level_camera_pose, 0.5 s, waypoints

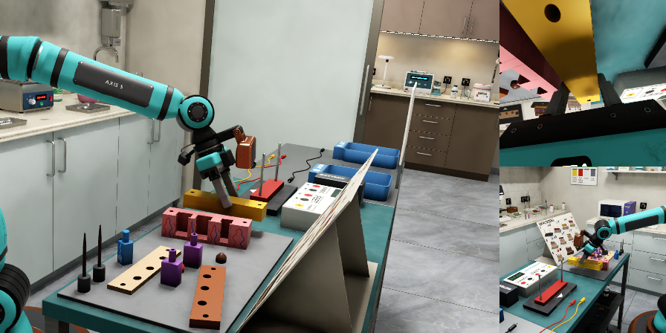R -10 395 1190, 46 88 -13, 27 0 96, 49. Camera 480, 2 25 97, 100 -10 0
R498599548546588487527500596049

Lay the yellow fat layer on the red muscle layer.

R504571563548587508485500599030
